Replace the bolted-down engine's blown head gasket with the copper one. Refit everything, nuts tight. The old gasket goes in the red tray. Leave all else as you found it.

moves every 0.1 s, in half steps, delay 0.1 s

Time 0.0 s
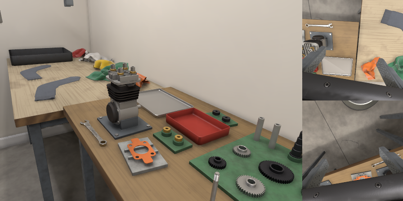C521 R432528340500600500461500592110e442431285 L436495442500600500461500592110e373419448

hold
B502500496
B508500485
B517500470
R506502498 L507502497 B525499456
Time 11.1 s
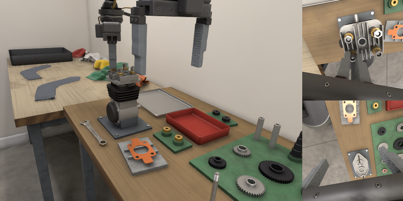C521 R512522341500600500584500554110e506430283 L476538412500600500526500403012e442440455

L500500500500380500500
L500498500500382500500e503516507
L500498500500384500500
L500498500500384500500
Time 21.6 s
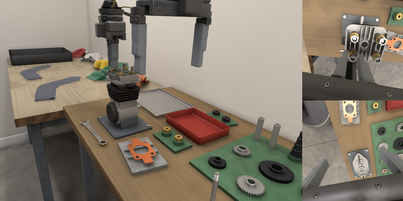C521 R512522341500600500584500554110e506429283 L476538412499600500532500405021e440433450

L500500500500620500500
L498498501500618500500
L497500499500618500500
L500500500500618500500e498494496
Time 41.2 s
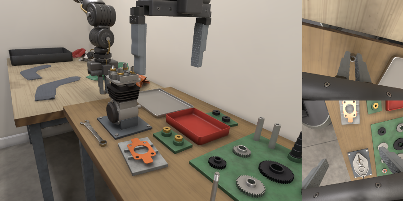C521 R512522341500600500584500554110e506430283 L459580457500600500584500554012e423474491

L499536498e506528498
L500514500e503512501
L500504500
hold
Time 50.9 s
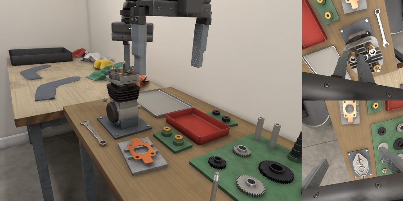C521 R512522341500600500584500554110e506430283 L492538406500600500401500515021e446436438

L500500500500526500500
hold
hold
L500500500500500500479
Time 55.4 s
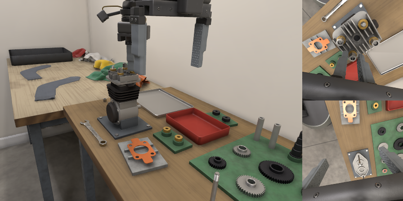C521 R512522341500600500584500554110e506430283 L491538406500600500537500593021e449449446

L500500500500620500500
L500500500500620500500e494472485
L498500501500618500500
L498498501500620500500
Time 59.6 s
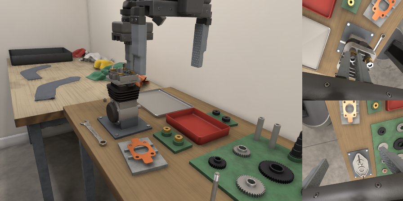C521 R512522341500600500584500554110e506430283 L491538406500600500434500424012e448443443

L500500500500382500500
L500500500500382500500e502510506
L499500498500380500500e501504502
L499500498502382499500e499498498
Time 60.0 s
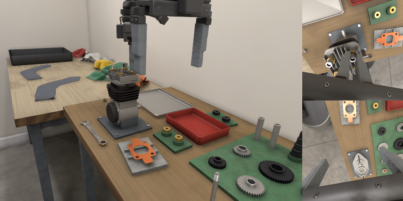C521 R512522341500600500584500554110e506430283 L491538406499600500515500401012e449448445

L499500498500382500500e499502503
L499500498500382500500e500498500
L499500498500380500500e500498500
L499500498500382500500e500500500
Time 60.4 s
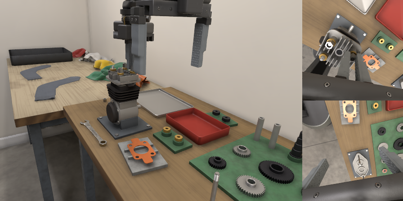C521 R512522341500600500584500554110e506430283 L491538406500600500585500448012e449448446

L501500497500382500500e499498498
L501500497500382500500e500502500
L501500497500382500500e500500500
L501500497500382500500e501504502
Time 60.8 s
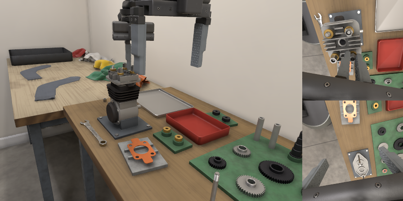C521 R512522341500600500584500554110e506430283 L491538406500600500595500532012e448448446

L501500497500382500500e500500500
L501500497500382500500e501504502
L501500497500382500500e500500500
L502500499500390500500
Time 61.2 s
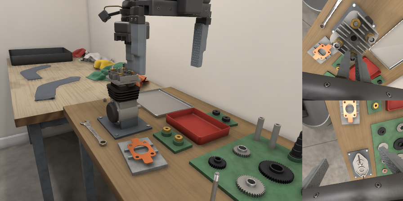C521 R512522341500600500584500554110e506430283 L491538406500600500537500593012e449449446

L502500499500430500500e501504502
L502500499500472500500
hold
hold
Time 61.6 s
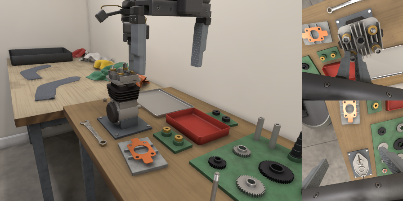C521 R512522341500600500584500554110e506430283 L491538406500600500495500600012e449449446

L502500499500500500510
L502500499500502500509
hold
hold
L500500500500508500500
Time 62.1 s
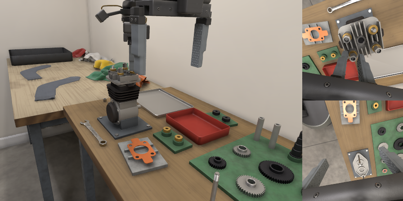C521 R512522341500600500584500554110e506430283 L492538406500600500496500600022e449449446

L498500501499548498500
L498498501499592498500
L500498500500614500500e495474487
L500500500500618500500
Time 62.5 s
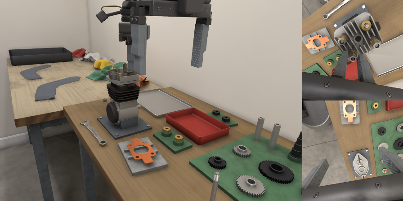C521 R512522341500600500584500554110e506430283 L491538406500600500529500596021e448448446

L500500500500620500500e493470483
L500500500500620500500
L500498500500620500500
L498500501500618500500e493472479
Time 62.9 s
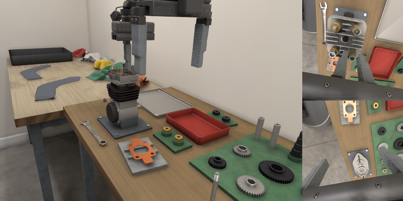C521 R512522341500600500584500554110e506430283 L492538406500600500592500538021e447442442

L498500501500616500500
L500498500500620500500e496484486
L500498500500618500500
L500500500500618500500e498496496
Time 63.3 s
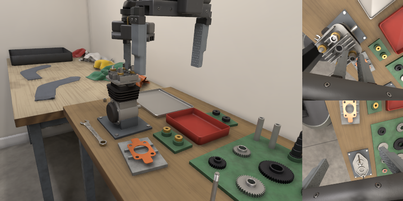C521 R512522341500600500584500554110e506430283 L491538406499600500589500455021e446437438

L500500500500618500500e500504504
L500500500500618500500e500504504
L498500501500618500500e499498503
L498500501500620500500e500500504
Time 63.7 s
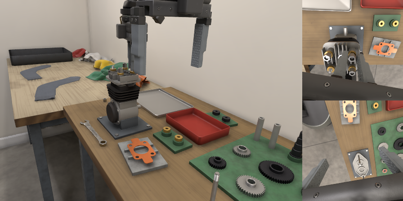C521 R512522341500600500584500554110e506430283 L492538406500600500523500403021e446437438

L500500500500620500500
L500500500500618500500e499498498
L500500500500618500500e500504504
L500500500498620501500e500504504
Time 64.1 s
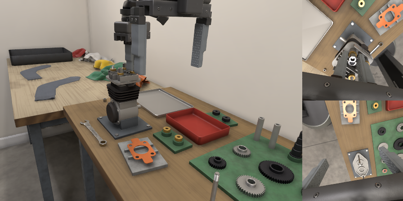C521 R512522341500600500584500554110e506430283 L491538406500600501440501420021e446436437

L500500500500620500500e500500500
L500500500500618500500e500498500
L498500501500618500500e500498500
L500500500500612500500e501502502
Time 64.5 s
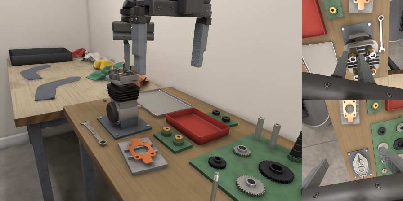C521 R512522341500600500584500554110e506430283 L491538406500600500400500494021e446436438

L500500500500572500500
L500500500500526500500
hold
hold
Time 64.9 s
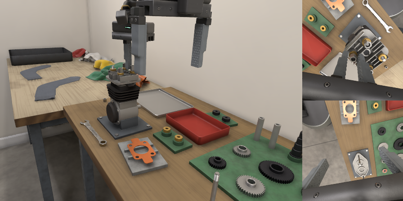C521 R512522341500600500584500554110e506430283 L492538406500600500411500546021e446436438

L498500501500500500479
hold
hold
hold
hold
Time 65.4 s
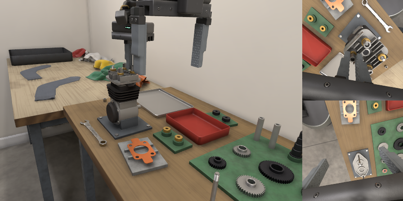C521 R512522341500600500584500554110e506430283 L491538406500600500411500547013e446436438

hold
L502498499500492500500
L502498499500452500500
L502498499500408500500
L502498499500384500500
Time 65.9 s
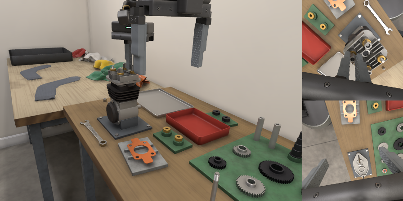C521 R512522341500600500584500554110e506430283 L491538406500600500406500534012e446437439

L500498500500380500500
L500498500500380500500
L500498500500382500500
L500498500500382500500
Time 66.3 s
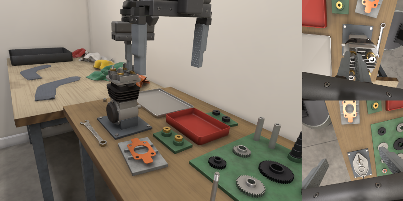C521 R512522341500600500584500554110e506430283 L491538406500600500413500450012e448443443

L500498500500380500500
L500498500500380500500e503516507
L500498500500380500500e501504502
L499498498502380499500e499496498
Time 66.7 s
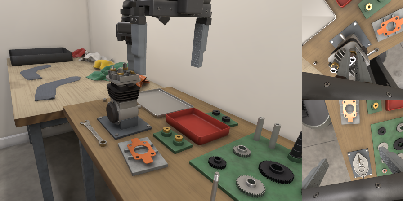C521 R512522341500600500584500554110e506430283 L491538406499600500482500402012e449448445

L499498498500380500500e500500500
L499498498500382500500e499496498
L499498498500380500500
L499498498500380500500e500500500
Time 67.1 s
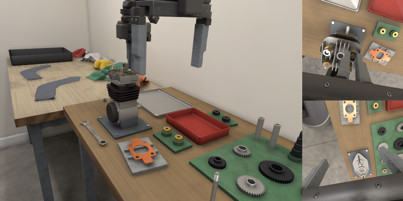C521 R512522341500600500584500554110e506430283 L491538406500600500564500423012e448448446

L499498498500382500500e499496498
L499498498500380500500e499496498
L501498497500382500500e499496498
L501498497500382500500e499496498
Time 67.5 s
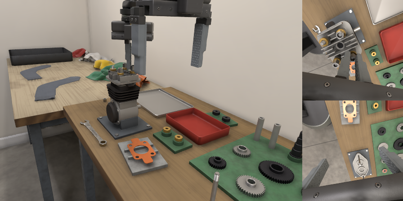C521 R512522341500600500584500554110e506430283 L491538406500600500600500501012e448448446

L501498497500380500500e500500500
L501498497500380500500e501504502
L501498497500382500500e499498498
L501498497500382500500e500502500
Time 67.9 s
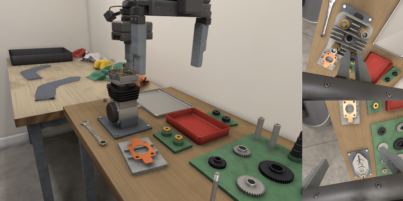C521 R512522341500600500584500554110e506430283 L491538406500600500564500577012e448448446

L502498499500388500500
L502498499500428500500
L502498499500472500500
hold
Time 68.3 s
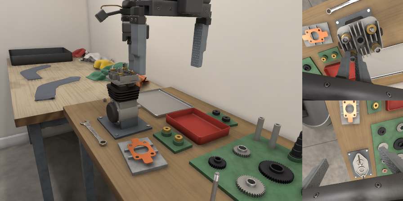C521 R512522341500600500584500554110e506430283 L491538406500600500496500600012e449450447

hold
L502498499500500500510
L502498499500500500509
hold
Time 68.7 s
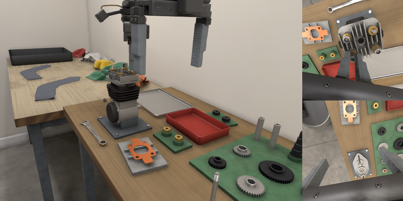C521 R512522341500600500584500554110e506430283 L491537406500600500493500600016e449451447

L500500500500502500500
L498500501500510500500
L498500501500550500500
L500500500500592500500e496478491
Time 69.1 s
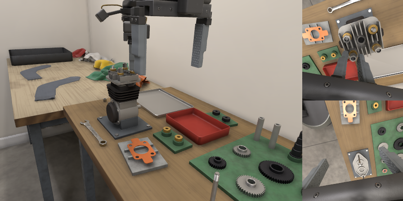C521 R512522341500600500584500554110e506430283 L491537406500600500500500600021e449450447

L499500498500614500500
L500500500500618500500e492466486
L498500501500618500500
L500498500500618500500
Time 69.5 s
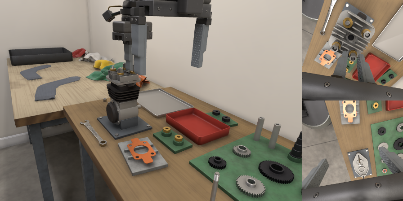C521 R512522341500600500584500554110e506430283 L492537406500600500573500568021e448445444

L500500500500618500500
L500500500500618500500e493472483
L500498500500618500500
L498498501500620500500
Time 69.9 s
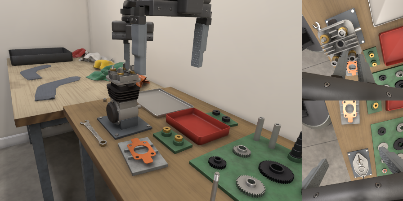C521 R512522341500600500584500554110e506430283 L492537406500600500599500487021e447440441

L498500501500618500500e495486489
L500500500500618500500e497496497
L500500500500618500500
L500500500498620501500e500498500
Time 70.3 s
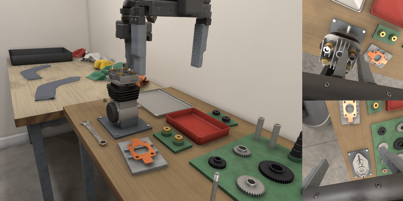C521 R512522341500600500584500554110e506430283 L491537406500600500555500416021e446436438

L500500500500620500500e502502504
L500500500500620500500e501502502
L498500501500618500500e499502503
L500500500500618500500e500502504
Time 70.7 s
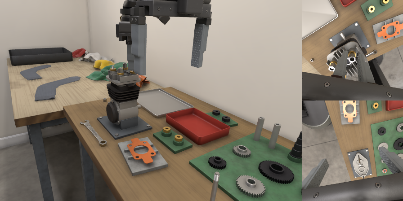C521 R512522341500600500584500554110e506430283 L491537406500600500470500404021e446436438

L500500500500620500500e500498500
L500500500500618500500e500498500
L498500501500620500500e498498501
L498500501500618500500e498500501
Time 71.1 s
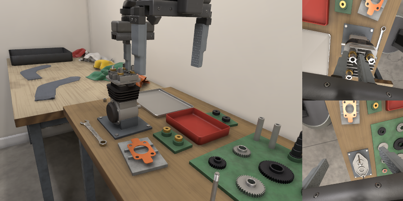C521 R512522341500600500584500554110e506430283 L491537406500600500408500461021e446436438

L501498502500620500500e501502502
L500498500500612500500
L500500500500570500500
L500500500500526500500
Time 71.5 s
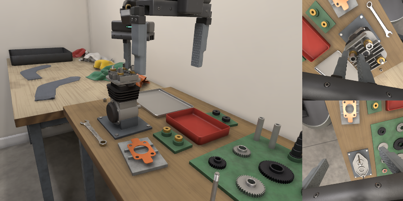C521 R512522341500600500584500554110e506430283 L491537406500600500409500540021e445435438

hold
hold
L498500501500500500479
hold
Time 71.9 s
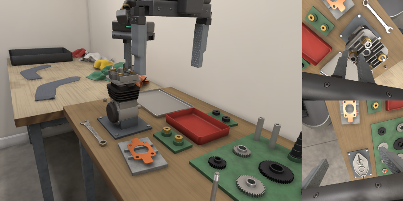C521 R512522341500600500584500554110e506430283 L492537406500600500411500545021e445435437

hold
hold
L502500499500492500500
L502498499500452500500
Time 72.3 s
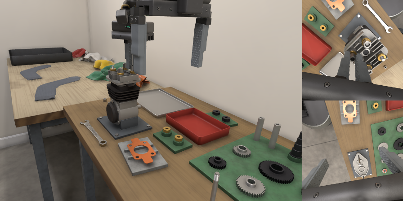C521 R512522341500600500584500554110e506430283 L491537406500600500410500544012e445435437

L502498499500410500500
L500498500500390500500
L500498500500386500500
L500498500500384500500
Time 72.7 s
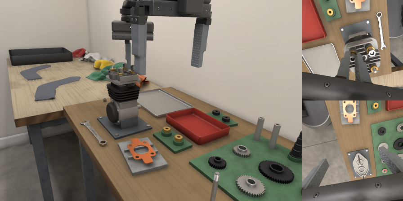C521 R512522341500600500584500554110e506430283 L491537406500600500401500483012e446438440

L500498500500384500500
L500498500500386500500
L500498500499386498500
L500496500499386498500
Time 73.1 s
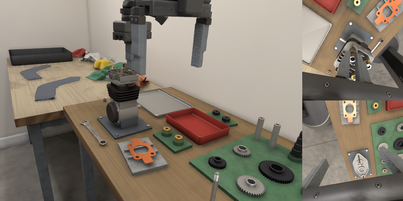C521 R512522341500600500584500554110e506430283 L491537406500600500448500415012e448444444

L500496500500386500500e503516507
L499496498500386500500e500502500
L499496498500386500500e499496498
L499496498500386500500e499496498
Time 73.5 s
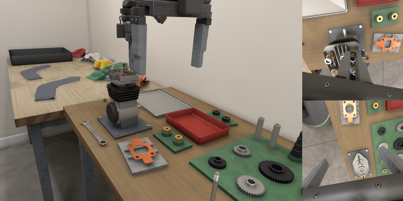C521 R512522341500600500584500554110e506430283 L491537406500600500528500404012e448448446

L499496498500386500500e498496501
L499496498500386500500e500498500
L499496498500386500500e499494498
L501494497500386500500
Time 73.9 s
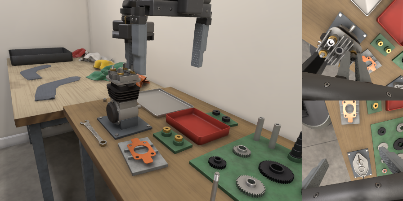C521 R512522341500600500584500554110e506430283 L491537406500600500590500457012e448448446

L501494497500386500500e499498498
L502494499500386500500e497494499
L502494499500386500500e497492499
L502494499500386500500e498496501
